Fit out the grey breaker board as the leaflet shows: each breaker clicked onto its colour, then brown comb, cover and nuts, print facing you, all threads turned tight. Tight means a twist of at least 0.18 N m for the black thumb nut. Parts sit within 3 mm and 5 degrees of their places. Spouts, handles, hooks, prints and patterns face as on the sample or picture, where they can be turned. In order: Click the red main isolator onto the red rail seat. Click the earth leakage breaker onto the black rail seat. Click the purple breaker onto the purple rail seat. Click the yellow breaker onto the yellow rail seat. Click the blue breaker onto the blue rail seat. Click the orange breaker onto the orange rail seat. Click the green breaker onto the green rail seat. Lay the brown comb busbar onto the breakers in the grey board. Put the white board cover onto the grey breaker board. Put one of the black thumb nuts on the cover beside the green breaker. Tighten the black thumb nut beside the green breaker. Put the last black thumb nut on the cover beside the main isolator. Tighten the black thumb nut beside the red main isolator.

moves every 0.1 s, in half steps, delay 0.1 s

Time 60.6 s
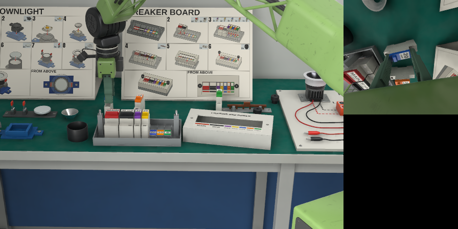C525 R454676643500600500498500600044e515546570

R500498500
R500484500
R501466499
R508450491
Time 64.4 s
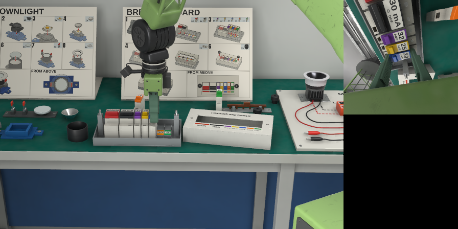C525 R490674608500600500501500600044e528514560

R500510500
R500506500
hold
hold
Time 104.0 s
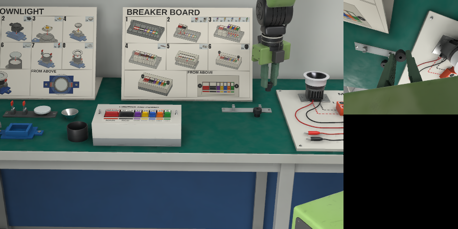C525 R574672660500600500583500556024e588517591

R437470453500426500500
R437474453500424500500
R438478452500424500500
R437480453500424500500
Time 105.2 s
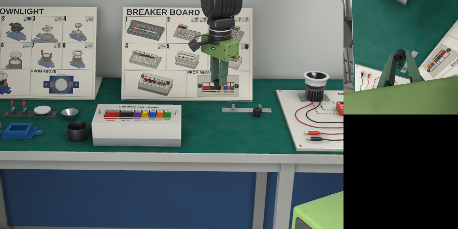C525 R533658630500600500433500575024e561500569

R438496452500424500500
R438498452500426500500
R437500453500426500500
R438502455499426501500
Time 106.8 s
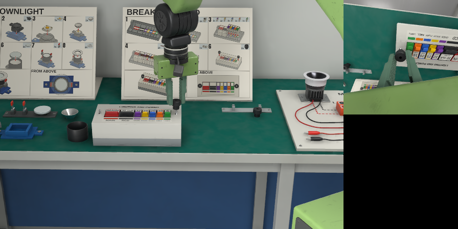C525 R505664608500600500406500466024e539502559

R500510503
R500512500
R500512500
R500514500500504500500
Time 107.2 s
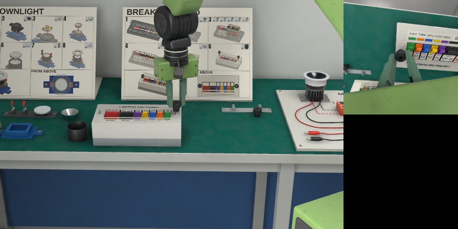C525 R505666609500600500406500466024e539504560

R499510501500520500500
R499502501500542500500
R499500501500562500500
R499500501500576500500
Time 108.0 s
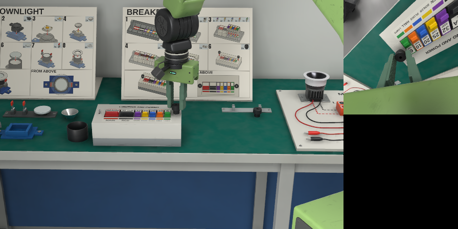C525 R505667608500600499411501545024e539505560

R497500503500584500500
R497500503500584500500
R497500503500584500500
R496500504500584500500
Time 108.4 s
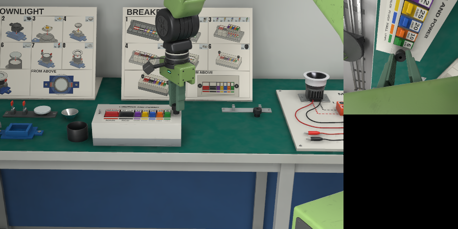C525 R505668608500600499453501588024e539505560

R496500504500584500500
R496500504500584500500
R496500504500584500500
R496500504500584500500
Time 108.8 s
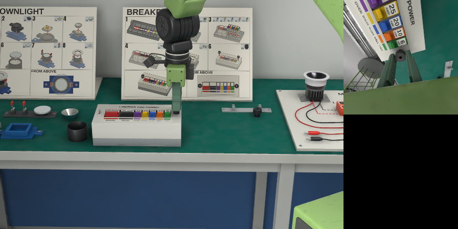C525 R505668608500600499513501599024e539505560

R496500504500584500500
R494500506500584500500
R494500506500584500500
R496500507500584500500
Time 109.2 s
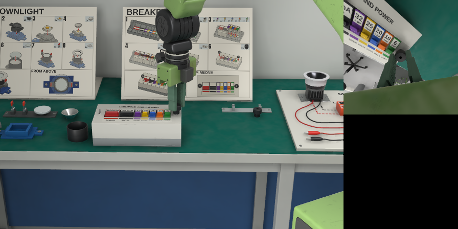C525 R505668608500600499569501573024e539505560

R496500507500582500500
R496500507501582501500
R496500507503584500500
R496500507503584500500
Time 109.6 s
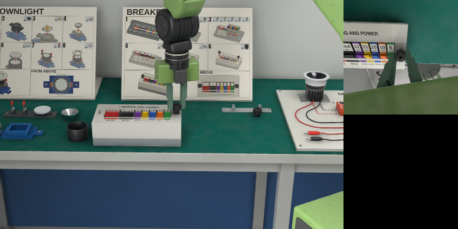C525 R505668608500600499598500520024e539505560

R497500509503584500500
R499500507501584499500
R499500507501584499500
R499500507501584499500
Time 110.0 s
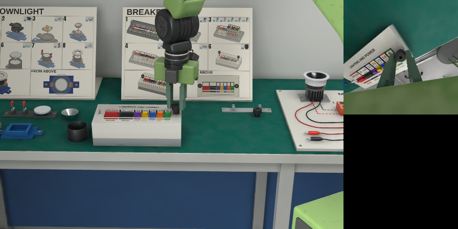C525 R505668608500600500591500459024e539505560

R499500507501584499500
R499500507501584499500
R500498506501584499500
R500498506501584499500
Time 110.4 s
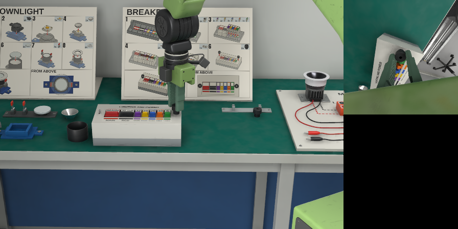C525 R505668608499600500551500414024e539505560

R500498506500584497500
R500498506499584499500
R500498506500584500500
R502498504500584500500
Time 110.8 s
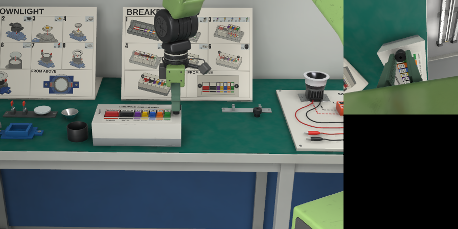C525 R505668608500600500491500400024e538505560

R502498504500584500500
R500498503500578500500
R500498503500550500500
hold
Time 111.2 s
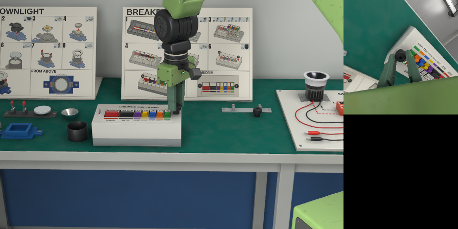C525 R505668608500600500438500421024e538505560

hold
hold
R500500500
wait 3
R500500503500480500510
R500498503500456500508
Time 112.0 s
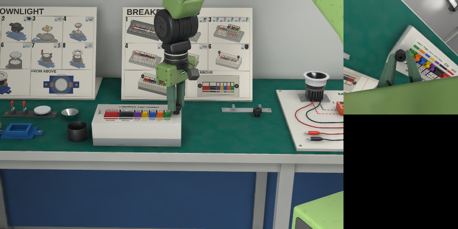C525 R505668608500600500437500422024e538505560

R500498503500436500500
R500500500500424500500
R500500500500420500500
R500500500500418500500
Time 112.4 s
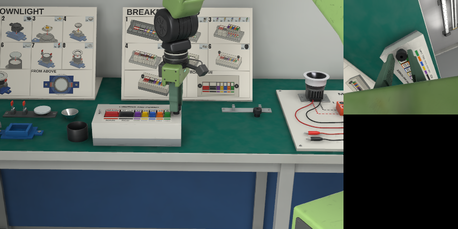C525 R505668609500600500482500402033e539505560

R500500500500416500500
R500500500500418500500
R500500500500418500500
R500500500500418500500
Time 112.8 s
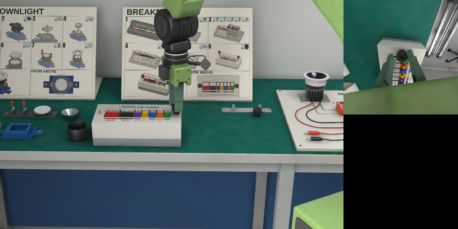C525 R505667609500600500542500409033e539505560

R500500500500418500500
R500500500500416500500
R500500500500416500500
R500500500500418500500
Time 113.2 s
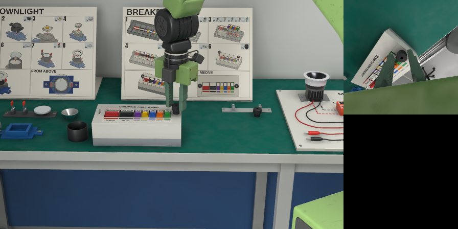C525 R505667609500600500587500451033e539505560

R500500500500418500500
R500500500500418500500
R500500500500418500500
R500500500500418500500
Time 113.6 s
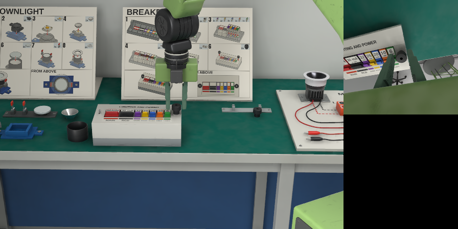C525 R505668609500600500599500510033e539505560

R500500500500416500500
R500500500500416500500
R500500500500418500500
R500500500500418500500
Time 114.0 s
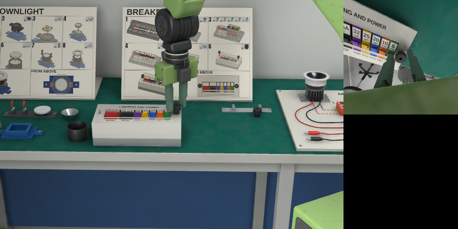C525 R505667609499600500575501566033e539505560

R500500500500418500500
R500500500500418500500
R500500500500416500500
R500500500500416500500
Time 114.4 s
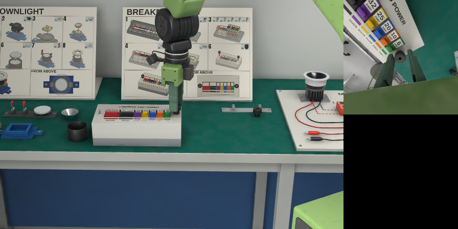C525 R505667609499600500523501597033e539505560

R500500500500418500500
R499500499500418500500
R499500499500418500500
R500500500500418500500
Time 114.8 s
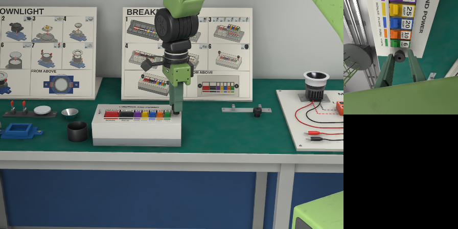C525 R504668609500600499462501593033e539505560

R501500501500418500500
R500500500500416500500
R500500500500416500500
R500500500501418501500
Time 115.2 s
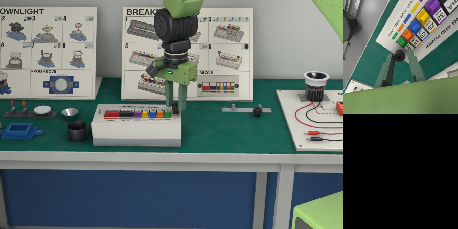C525 R505667609500600499415501553033e539505560

R500500500501418501500
R500500500500418500500
R500500500500418500500
R500500500500424500500
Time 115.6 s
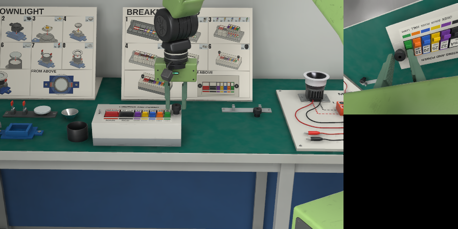C525 R505667609500600500400500494033e539505560

R501500499500452500500
R500500500500482500500
hold
hold
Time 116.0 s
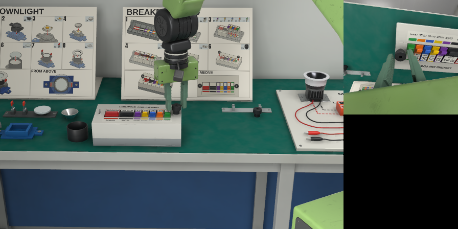C525 R505668609500600500406500465033e539505560

R500500500500522500482
R500500500500544500500
R500500500500562500500
R499500499500576500500
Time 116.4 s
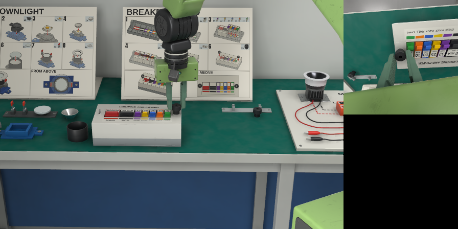C525 R505668609500600500401500486025e539505560

R499500499500582500500
R499500499500584500500
R497500500500584500500
R497500500500582500500
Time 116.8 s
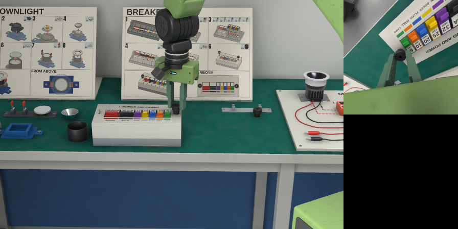C525 R505668609500600500411500546024e539505560

R496500499500582500500
R494500500500584500500
R494500500500584500500
R493498502500582500500
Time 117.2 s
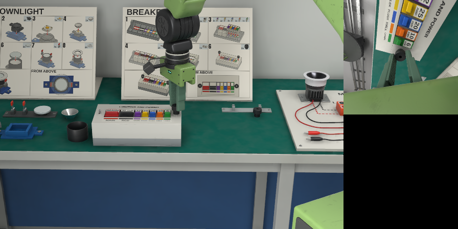C525 R505668608500600500454500589024e539505560

R493498502500582500500
R492498503500584500500
R493498504499584501500
R493498504500582503500
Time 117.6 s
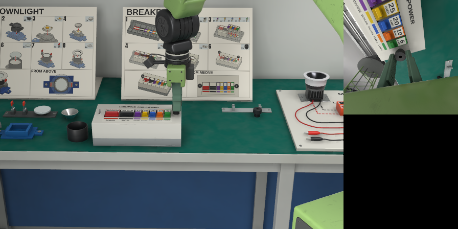C525 R506668608501600500514500599024e539505560

R492498506501582501500
R492498506501584501500
R492498506501584501500
R493498507501584501500
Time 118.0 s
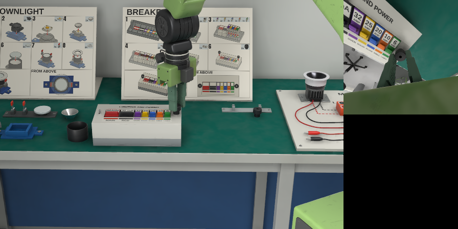C525 R505668608501600499569500573024e539505560

R493498507501582501500
R495498509501582501500
R495498509501584501500
R496498510503584500500
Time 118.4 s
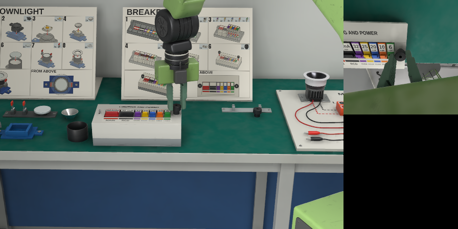C525 R505668607500600499598500520024e539505560

R496498510503582500500
R496498510503582500500
R499498510503584500500
R499498510503584500500
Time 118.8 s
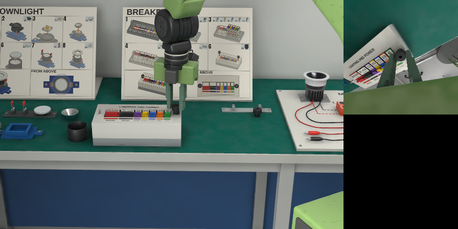C525 R505668607500600499591500459024e538505560

R500498508501582499500
R500498508501582499500
R500498508501584499500
R502498507501584499500
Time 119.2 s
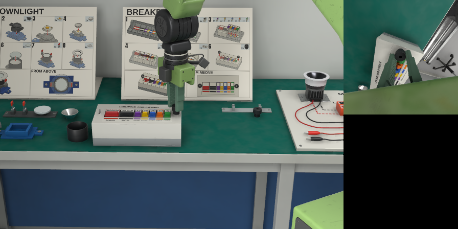C525 R504668608499600500550500414024e538505560

R502498507501582499500
R503498506500582497500
R503498506500584497500
R504498504500584497500
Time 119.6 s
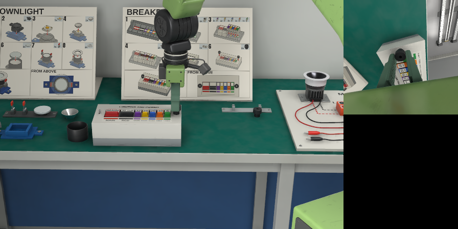C525 R504668608500600500491500400024e538505560

R503498503500582497500
R503498503499576499500
R503498503500548500500
R503498503500518500500
